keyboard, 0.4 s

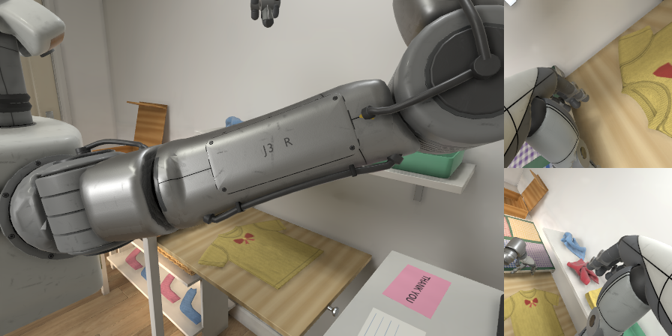R 13 -106 527, 0 96 26, -2 -26 96, 104, tips 9 -10 133, 25 112 135, 7 113 135, -11 113 131. L -165 477 1041, 0 100 0, -69 0 -72, 104, tips 9 10 133, 25 -112 135, 7 -113 135, -11 -113 131. Base. Camera 1299, 1 29 96, 100 -2 0

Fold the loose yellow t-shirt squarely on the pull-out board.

R> d4 f1 w3 L> d2 f2 w2 B -19 4 0.1
